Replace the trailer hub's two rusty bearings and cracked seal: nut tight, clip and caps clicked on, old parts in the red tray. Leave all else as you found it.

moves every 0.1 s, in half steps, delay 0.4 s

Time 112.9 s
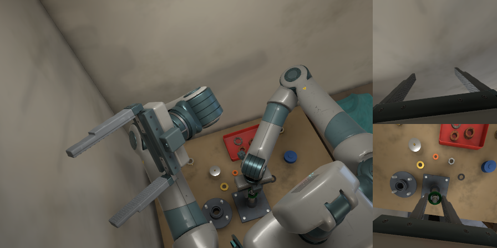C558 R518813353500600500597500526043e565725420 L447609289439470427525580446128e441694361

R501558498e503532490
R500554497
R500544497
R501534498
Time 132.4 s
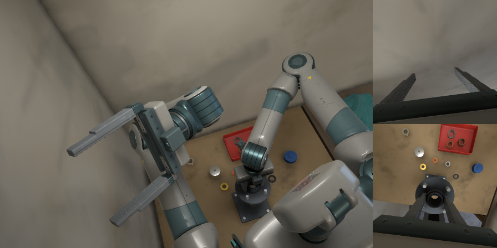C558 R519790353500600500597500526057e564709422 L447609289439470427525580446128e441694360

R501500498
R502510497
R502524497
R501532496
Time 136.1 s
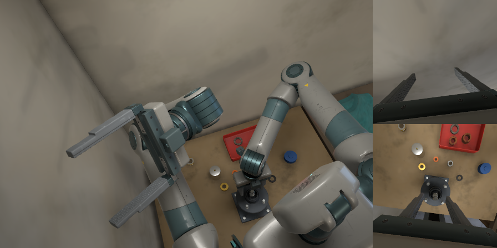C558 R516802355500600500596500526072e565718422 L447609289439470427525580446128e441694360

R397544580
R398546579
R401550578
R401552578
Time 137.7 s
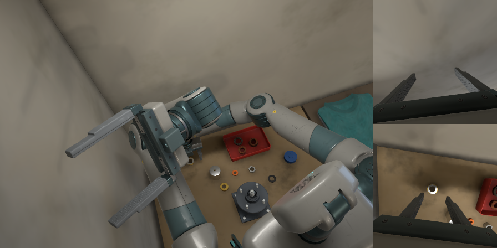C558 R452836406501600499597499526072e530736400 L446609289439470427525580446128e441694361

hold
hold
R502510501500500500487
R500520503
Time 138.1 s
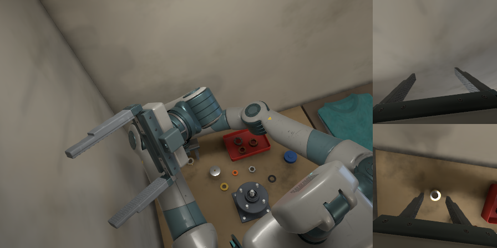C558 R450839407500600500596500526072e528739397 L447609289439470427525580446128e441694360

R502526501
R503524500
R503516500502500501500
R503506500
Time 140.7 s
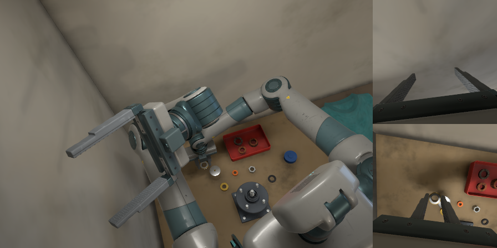C558 R473821390499600501596500526039e549725415 L447609289439470427525580446128e441694360

R596446422
R597448420
R596450422
R596454422
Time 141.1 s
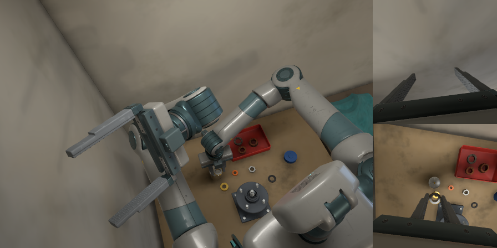C558 R489811377499600501596501526039e558718420 L447609289439470427525580446128e441694360

R591460426
R582470434
R564482448
R544496461
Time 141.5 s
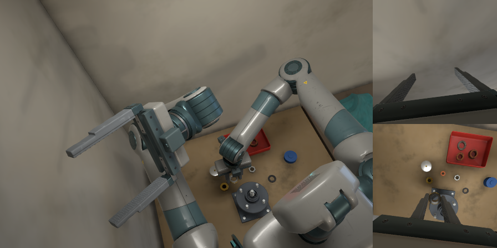C558 R505802364499600501596501526039e563714422 L447609289439470427525580446128e441694360

R528504476
hold
hold
hold
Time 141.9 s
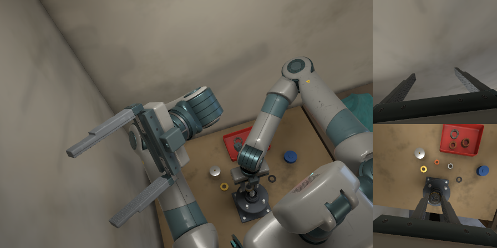C558 R517798354499600500596500526039e564715422 L447609289439470427525580446128e441694360

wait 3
R500500497
hold
hold
R501498496
hold
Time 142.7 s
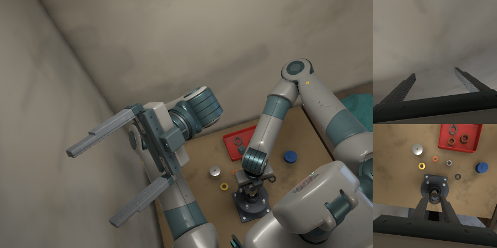C558 R519799353500600500596500526039e564716422 L447609289439470427525580446128e441694360

hold
R500510500
R502522501
R502538501e508524499
R501548498e507532498
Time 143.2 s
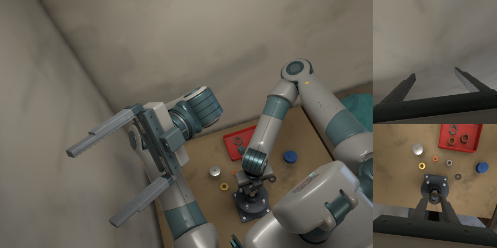C558 R519799353500600500596500526039e564716422 L447609289439470427525580446128e441694360

R501554498e506538495
R501552498e508538496
R501542498
R500532497
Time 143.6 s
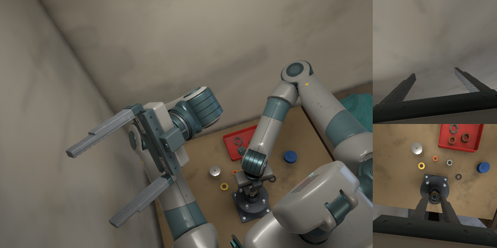C558 R519804353500600500596500526039e565720421 L447609289439470427525580446128e441694360

R501518498
hold
hold
R503502500500500500516
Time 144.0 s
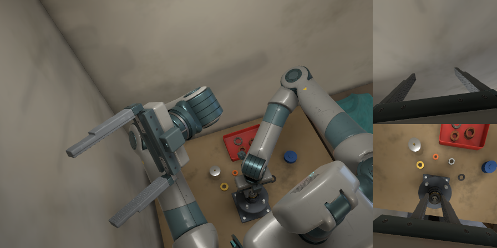C558 R519813353500600500596500526039e565726420 L447609289439470427525580446128e441694360

hold
hold
hold
R500494497
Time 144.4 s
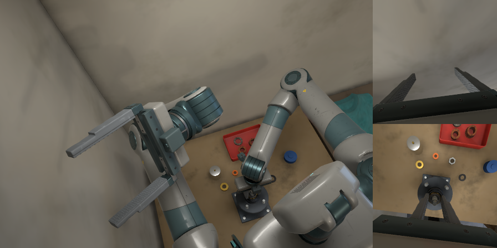C558 R519814353500600500596500526039e565727420 L447609289439470427525580446128e441694360

R500476497
R500456497
R501432498
R504422501
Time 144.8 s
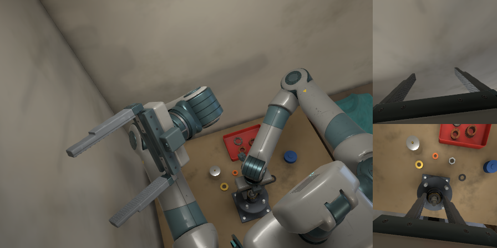C558 R519814353500600500596500526055e566727420 L447609289439470427525580446128e441694360

R516434515
R533460530
R552500551e593480522
R565534566e618502519
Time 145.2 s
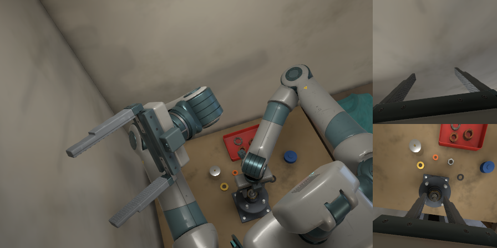C558 R519805353500600500596500526055e565720422 L447609289439470427525580446128e441694360

R573562572e632518514
R572578571e629532504
R566590565e612536497
R561598558
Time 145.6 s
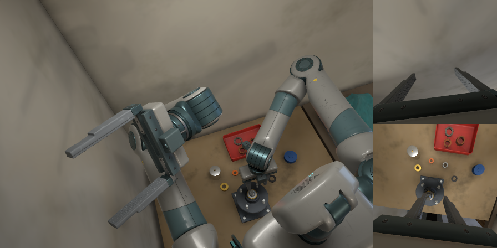C558 R526802361500600500596500526055e578716425 L447609289439470427525580446128e441694360

R552604551
R543606542
R532600531
R522590521
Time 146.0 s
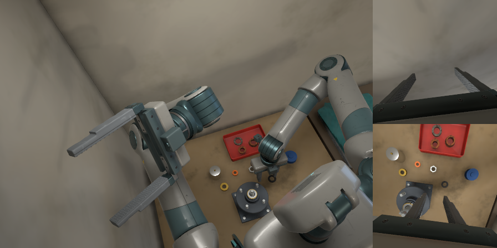C558 R538817373500600500596500526055e598722425 L447609289439470427525580446128e441694360

R512568511
R505548504
R500526500
R500510497e494502501
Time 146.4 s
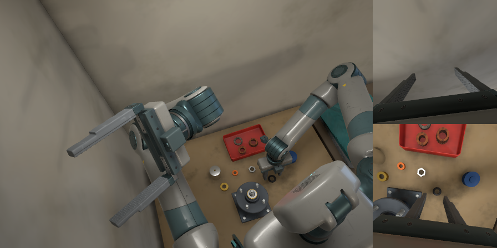C558 R544835380500600500596500526055e607731422 L447609289439470427525580446128e441694360

hold
hold
hold
hold
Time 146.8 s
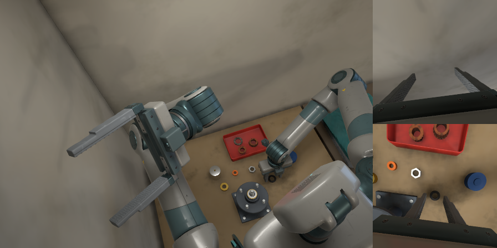C558 R545842380500600500596500526055e608735421 L447609289439470427525580446128e441694360

hold
hold
R497498498
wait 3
R500508497
R500518497
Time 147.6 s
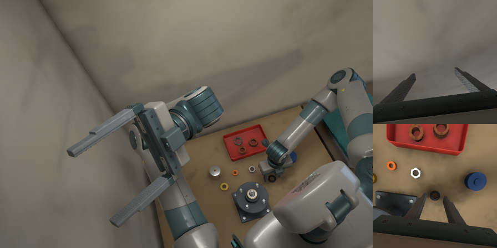C558 R545842380500600500596500526055e607734421 L447609289439470427525580446128e441694360

R500522497
R500520497
hold
hold
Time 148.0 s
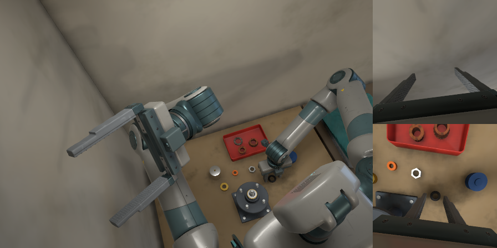C558 R545843380500600500596500526055e607735421 L447609289439470427525580446128e441694360

R501500498
hold
hold
hold
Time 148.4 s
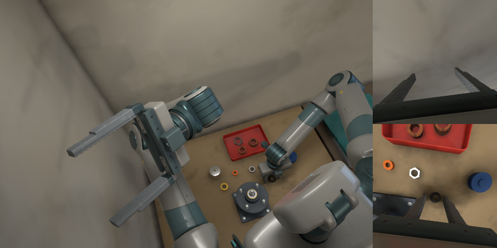C558 R545846380500600500596500526055e606737420 L447609289439470427525580446128e441694360

R500498497500500500460
R500498497500500500460
R500498497500500500460
R500498497500500500490
R500494497500500500490
R500478497500500500490
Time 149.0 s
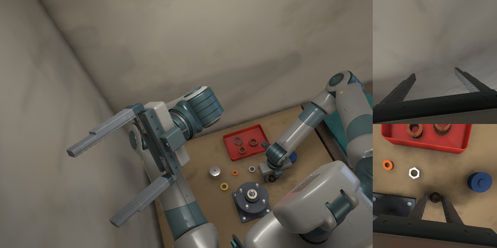C558 R545846380500600500596500526036e607737420 L447609289439470427525580446128e441694360

R498456499
R493428492
R485404484e488446516
R476390472e473440520
R466386462e451440518
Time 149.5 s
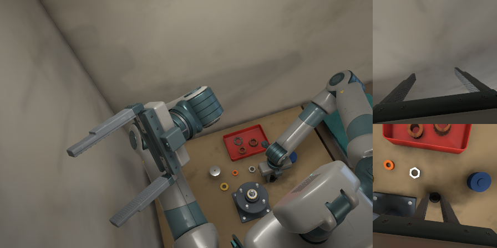C558 R545843380500600500596500526036e607735421 L447609289439470427525580446128e441694360

R457390450
R451396446
R446402439
R441408436
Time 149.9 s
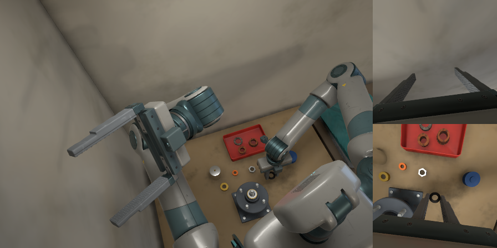C558 R541826377499600500596501526036e604726424 L447609289439470427525580446128e441694360

R437418430
R434430428e382470491
R439452432e390478487
R447474440
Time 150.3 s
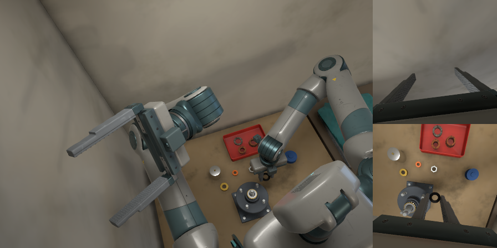C558 R532808367500600500597500526036e589719425 L447609289439470427525580446128e441694360

R464498458
R479514474
R492516487
hold
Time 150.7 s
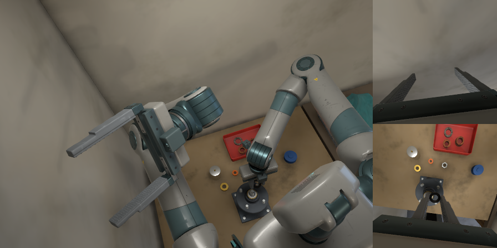C558 R521799356500600500596500526036e569715423 L447609289439470427525580446128e441694360

hold
hold
hold
R501512498
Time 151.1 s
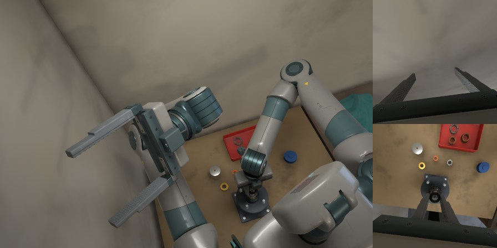C558 R519801353500600500596500526036e564717422 L447609289439470427525580446128e441694360

R502526497
R502542497
R501550498
R501546498
R501536498
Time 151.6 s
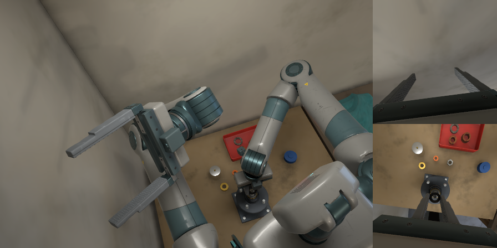C558 R519803352500600500596500526036e564719421 L447609289439470427525580446128e441694360

R501520498
hold
hold
hold
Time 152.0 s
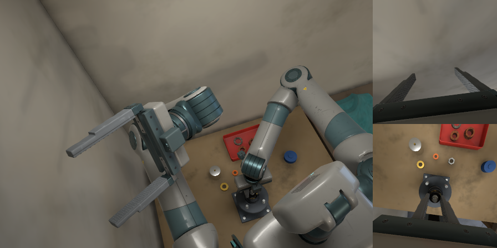C558 R519811353500600500596500526036e565725421 L447609289439470427525580446128e441694360

R500500497500500500515
hold
hold
hold
R501486498
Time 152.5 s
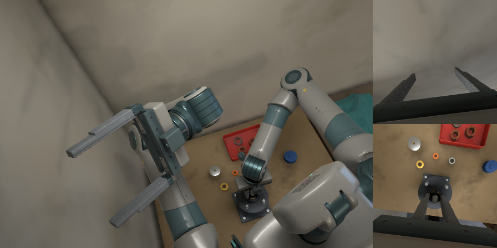C558 R519812353500600500596500526036e565726420 L447609289439470427525580446128e441694360

R501464498
R501444498
R503436502e500442510
R503450522e520448513
